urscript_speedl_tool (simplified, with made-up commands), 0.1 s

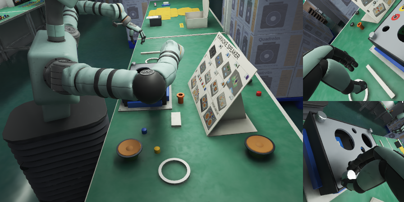R -5 499 909, 2 100 3, -46 -2 89, 17, tips 14 23 104, 18 52 105, 3 53 105. L -119 434 1297, 0 100 -1, -99 0 13, 34, tips 12 -16 104, 18 -62 105, 4 -63 106. Base. Camera 612, -5 54 84, 100 9 0

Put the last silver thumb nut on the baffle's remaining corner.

right: speedl(in_tool([0.002, -0.009, -0.013, -0.06, 0.13, 0.00]), a=5)
right: rq_move(248)
right: set_thumb([0.000, 0.000, 0.000])
right: set_index([0.000, 0.000, 0.000])
right: set_middle([0.000, 0.000, 0.000])
left: speedl(in_tool([0.000, 0.000, 0.000, 0.00, 0.00, 0.00]), a=5)
left: rq_move(148)
left: set_thumb([0.000, 0.000, 0.000])
left: set_index([0.000, 0.000, 0.000])
left: set_middle([0.000, 0.000, 0.000])
set_base([0.000, 0.000, 0.00])
